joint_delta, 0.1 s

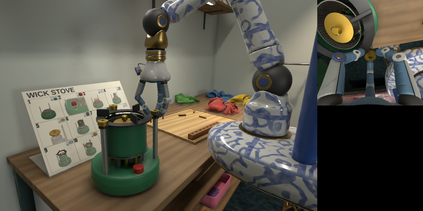R joints 14 22 70 117 -24 57 -161, 321 269 227, 0 1 -100, -65 -76 0, 32, tips 0 -24 147, 20 12 147, -21 12 147. Torso joints 575. Base. Camera -51 717 394, 60 -76 -25, -78 -63 1

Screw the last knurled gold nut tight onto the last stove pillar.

R501501500500499500495499t500500500i500500500m500500500 B500500500
